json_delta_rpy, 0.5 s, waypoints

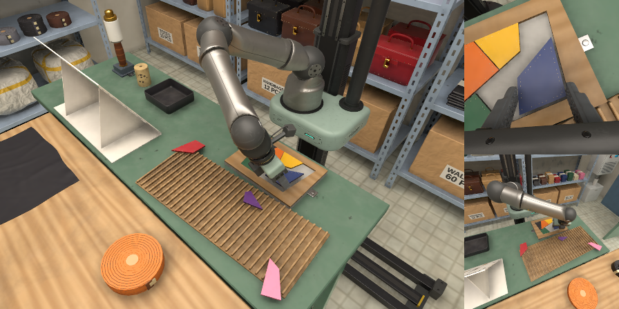R 447 206 804, -43 14 -89, 31 95 0, 61. Base. Camera 959 547 1481, -50 -51 -70, -70 71 -2

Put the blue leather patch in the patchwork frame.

{"arm": {"position": {"x": 4.5, "y": 3.1, "z": -10.8}, "rotation": {"roll": 0.0, "pitch": -0.1, "yaw": -0.1}, "grip": 0.52}, "base": {"forward": 0.0, "left": -0.2, "turn_left": 0.0}}
